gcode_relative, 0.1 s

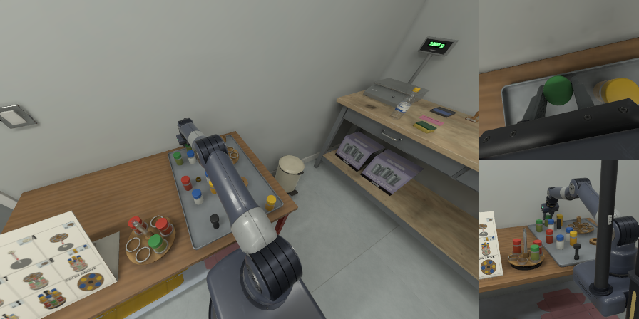R 844 59 66, 50 3 -86, 7 -100 1, 41. Base. Camera 15 117 708, 63 -31 -71, -45 -89 0

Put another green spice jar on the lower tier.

G91 G1 X-0.1 Y0.1 Z6.4 A0.0 B0.0 C0.0 S32.4
